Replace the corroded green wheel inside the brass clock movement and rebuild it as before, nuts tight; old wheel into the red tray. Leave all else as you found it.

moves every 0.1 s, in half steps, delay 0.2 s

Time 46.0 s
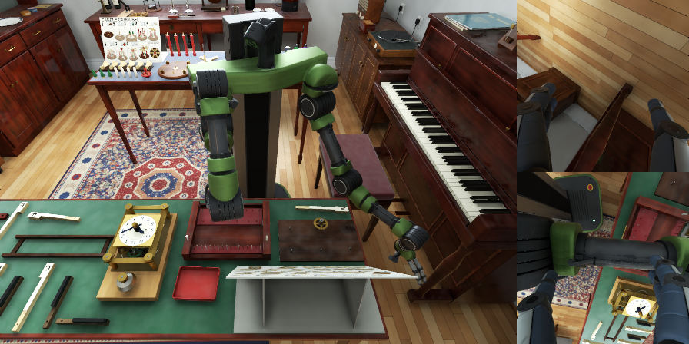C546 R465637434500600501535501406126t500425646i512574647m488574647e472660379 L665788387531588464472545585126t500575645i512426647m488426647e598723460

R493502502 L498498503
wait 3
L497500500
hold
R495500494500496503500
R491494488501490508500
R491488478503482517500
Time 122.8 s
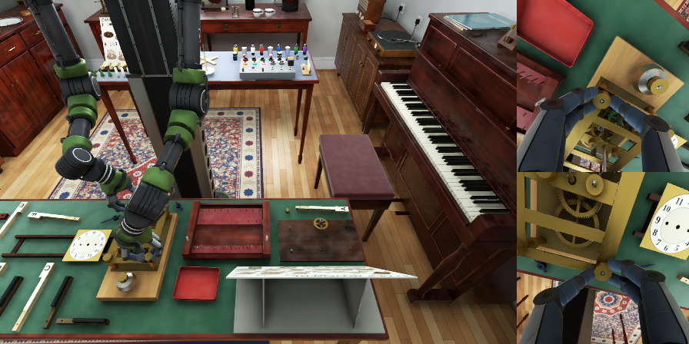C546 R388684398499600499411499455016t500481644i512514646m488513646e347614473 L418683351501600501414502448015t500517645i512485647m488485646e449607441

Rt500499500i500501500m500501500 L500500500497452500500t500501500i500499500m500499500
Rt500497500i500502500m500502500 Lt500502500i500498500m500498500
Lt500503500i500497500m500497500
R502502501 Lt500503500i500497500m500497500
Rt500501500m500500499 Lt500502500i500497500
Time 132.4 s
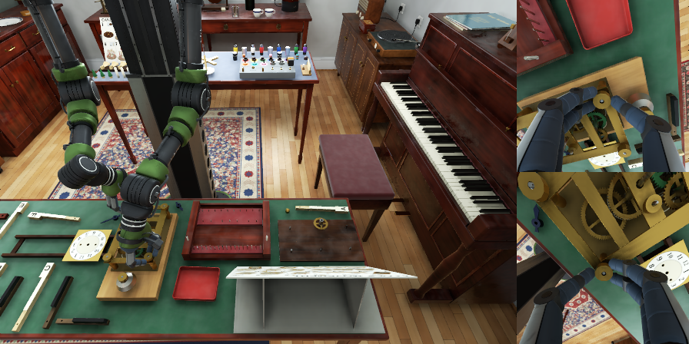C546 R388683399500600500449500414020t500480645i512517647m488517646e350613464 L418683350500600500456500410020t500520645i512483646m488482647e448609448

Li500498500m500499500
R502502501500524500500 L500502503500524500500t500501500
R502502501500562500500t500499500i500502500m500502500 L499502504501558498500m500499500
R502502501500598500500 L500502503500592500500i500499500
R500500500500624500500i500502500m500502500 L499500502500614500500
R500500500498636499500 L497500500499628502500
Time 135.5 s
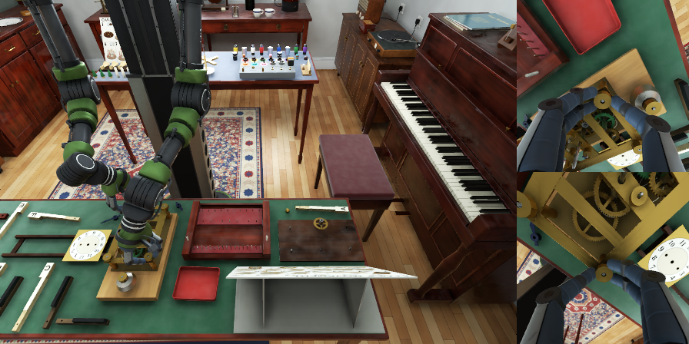C546 R388683398500600499438499421015t500483645i512514646m488516646e349614466 L418683351501600501431501428018t500519645i512484646m488485646e449609445

R499502502500604500500t500498500i500501500m500501500 L496498502499650504500
R499502502500628500500t500497500i500503500m500503500 L496498502500650503500
R502500501501638498500 L498498503500650503500i500499500m500498500
R502500501500642497500 L499498502502648501500m500501500
R502500501498644499500i500501500 L500496503503620502500t500496500i500504500m500504500
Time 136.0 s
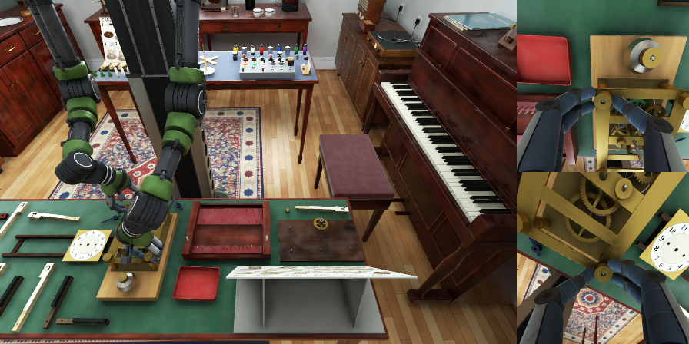C546 R388683398499600500416499446019t500480645i512516647m488518647e347614470 L418683351501600499402501519023t500521645i512481646m488482646e448601429

R502500501498642499500i500499500m500499500 L498496503503576502500
R503498500497614498500t500504500i500495500m500495500 L499498504t500496500m500505500
R504498501495572496500 L500500503500510500500t500501500i500504500m500499500
Rt500502500i500495500m500495500 L499500502500472500500t500497499i500502499m500504499
R502500501498510499500i500498500m500499500 L500502500500426500500t500491497i500506498m500508497
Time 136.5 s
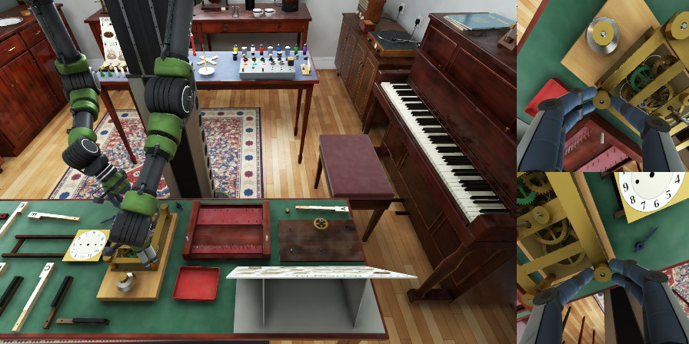C546 R388684398498600501405498530022t500479645i512517647m488519647e342614484 L418683351500600500438500578019t500519645i512483646m488483647e444589413

R500502503500474500500t500505498i500494498m500495498 L500502500500386500500t500488495i500509496m500511496
R502502504500430500500t500511496i500490496m500491497 L500500500500364500500t500489496
R502502504500392500500t500514495i500488495m500489496 L499500502499356502500t500491496i500506498m500508497
R503502502500370500500t500510497i500492497m500494498 L500498500499352502500t500490496i500507498m500509497
R502500501501362498500t500509497 L500498500499350502500t500488495i500508497m500510496
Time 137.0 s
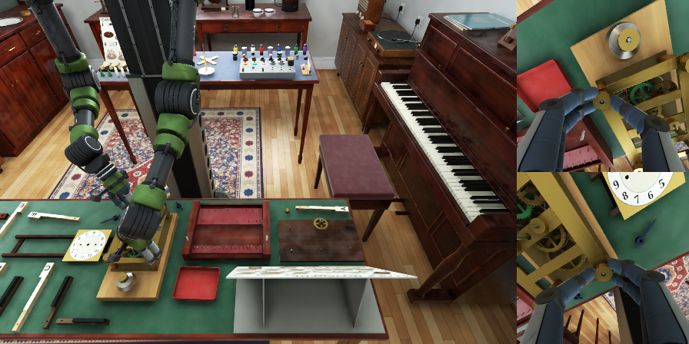C546 R388683398499600500408500538016t500481645i512515647m488515646e342614485 L418683351501600500409501542015t500517645i512485646m488485646e447597423

R500500503501360498500 L502498501499350502500
R500500503501364498500 L502498501496356502500
R500500503501370498500t500510497i500491497m500494498 L502498501496364502500m500509497
R500500503501388498500t500512495i500490496m500492497 L500498500496382502500
R500500503503424500500t500513495i500489496 L500500500497422500500
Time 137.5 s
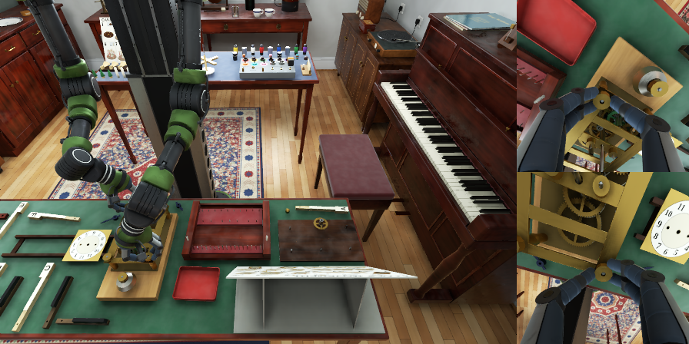C546 R388683398500600499413499450015t500482645i512514647m488514646e347614472 L418683351501600502417502445014t500517644i512486646m488485646e449608442

R500500503502474501500t500508497i500493497m500494498
R502500501500540500500t500502500i500498500m500499500 L499498502498484499500t500489496i500507498
R502502501500592500500t500498500i500501500m500501500 L499496502498494499500t500493498i500505499m500506498
R502500501500626500500t500497500i500503500m500502500
R502502501500640500500t500496500i500504500m500503500
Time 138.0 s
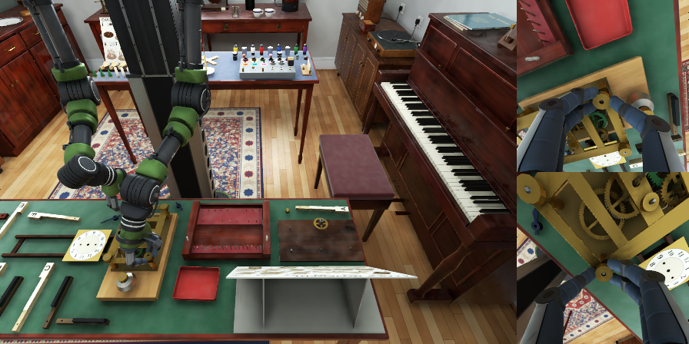C546 R388683398500600500442500419015t500482645i512515647m488515646e349613465 L418683350500600501456500410014t500517644i512485646m488485646e448609448

R502500501500644500500t500498500i500503500
R500500500498644499500
R500500500498644499500t500501500i500503500m500502500
R500500500497642498500
R502500501497634498500t500500501
